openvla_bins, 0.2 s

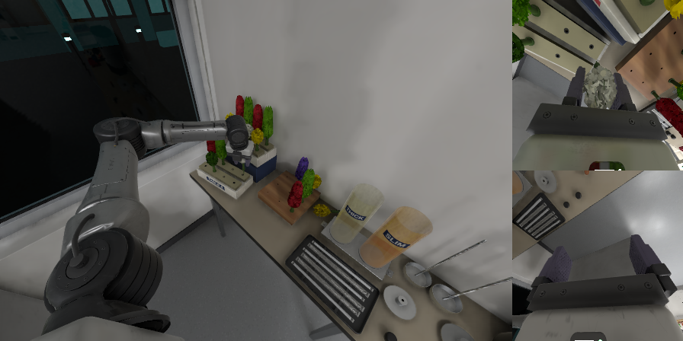R 439 285 134, 0 71 71, 41 65 -64, 94. L -56 -42 766, 6 54 84, 97 18 -19, 39. Base. Head 66 45. Camera 697, 0 -71 -71

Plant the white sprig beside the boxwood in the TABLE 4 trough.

128 128 128 128 128 128 255 103 128 133 128 108 107 87 128 128 128 128 128
